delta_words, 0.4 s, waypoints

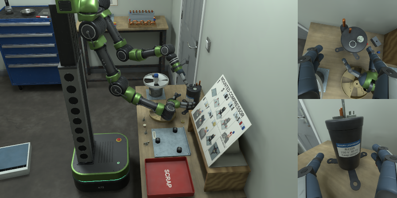R 261 1100 1511, 79 17 59, 60 0 -80, 120, tips 0 -69 145, 12 68 146, -12 68 146. L 248 974 1564, 50 86 8, 15 1 -99, 120, tips 0 69 146, 12 -68 147, -12 -68 147. Base. Camera 2017, 0 59 81, 100 -1 0

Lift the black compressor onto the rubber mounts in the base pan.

R right 0 tipaway 0 close 1t500500500i500500500 L right 28 down 22 near 15 cw 1t500500500i500500500m500500500 B500500500
